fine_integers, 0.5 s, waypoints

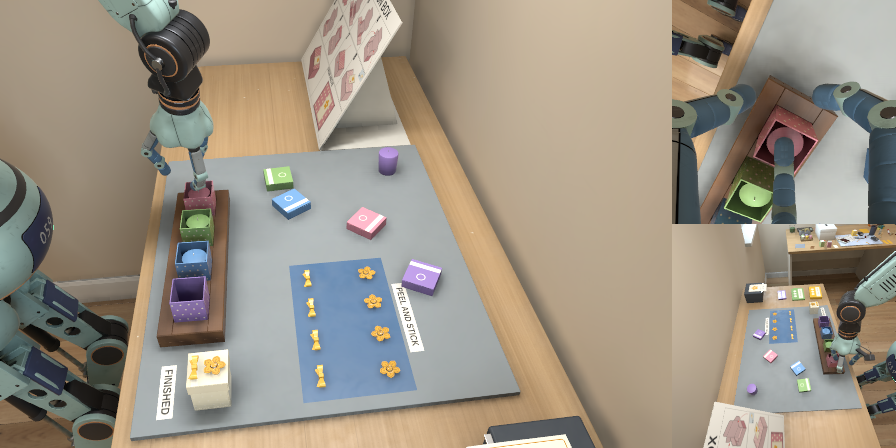R 340 -23 93, -10 24 -97, 99 -8 -12, 51, tips 0 -33 147, 29 17 147, -30 17 147. Base. Camera 429 -859 673, 15 74 -66, 98 -19 1
33957,-2282,9349,-21421,-19522,-1300,5067,0,-3279,14689,2858,1665,14669,-2950,1718,14722,0,0,0

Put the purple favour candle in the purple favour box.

33979,-2274,10684,-21418,-19518,-1288,4972,0,-3286,14688,2850,1651,14661,-2798,1664,14678,2,1,0
